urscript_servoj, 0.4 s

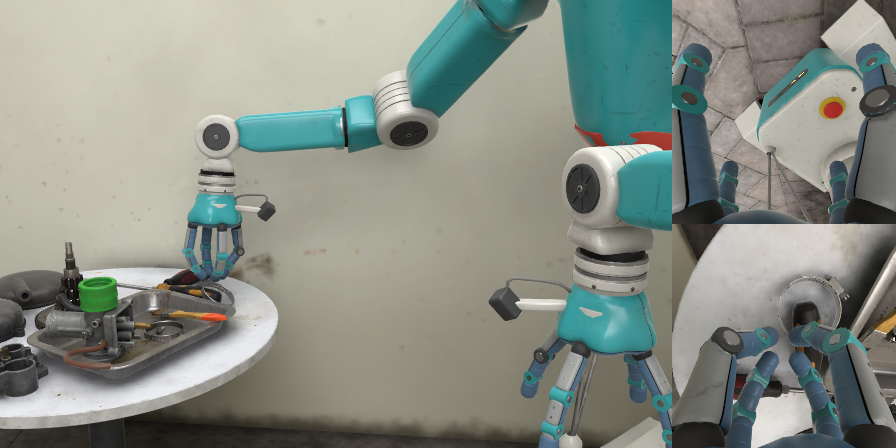R joints 6 46 32 69 52 -82 -26, 323 -690 46, 14 6 -99, 97 -20 13, 17, tips 0 -15 123, 15 0 123, 0 15 123, -15 0 123. L joints 77 10 -92 99 -124 81 21, 288 -40 67, 0 1 -100, 0 -100 -1, 126, tips 0 73 123, 73 0 123, 0 -73 123, -73 0 123. Torso joints 114. Camera 831 261 396, -60 -76 -25, -78 62 0
servoj([0.1030, 0.8036, 0.5662, 1.1958, 0.9091, -1.4247, -0.4462]) # right
rq_move(221) # right
set_thumb([0.000, -0.015, 0.123]) # right
set_index([0.015, 0.000, 0.123]) # right
set_middle([0.000, 0.015, 0.123]) # right
set_ring([-0.015, 0.000, 0.123]) # right
servoj([1.3468, 0.1686, -1.6004, 1.7270, -2.1729, 1.4223, 0.3581]) # left
rq_move(0) # left
set_thumb([0.000, 0.073, 0.123]) # left
set_index([0.073, 0.000, 0.123]) # left
set_middle([0.000, -0.073, 0.123]) # left
set_ring([-0.073, 0.000, 0.123]) # left
set_torso([0.114])

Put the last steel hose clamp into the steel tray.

servoj([0.1234, 0.7918, 0.5488, 1.1492, 0.8986, -1.3877, -0.4695]) # right
set_thumb([0.000, -0.014, 0.123]) # right
